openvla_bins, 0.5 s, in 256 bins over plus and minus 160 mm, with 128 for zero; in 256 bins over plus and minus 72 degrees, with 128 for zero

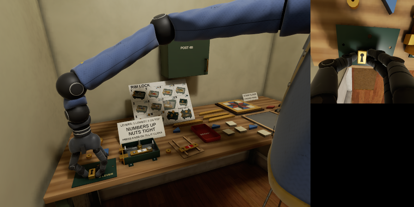R -260 277 629, 5 94 34, 96 -14 24, 28, tips 0 -26 176, 15 25 178, -15 24 178. Base. Camera 484, -5 -94 -34

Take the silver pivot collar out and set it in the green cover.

125 90 114 128 128 128 62 128 127 128 128 128 128 128 128 129 128 128 128
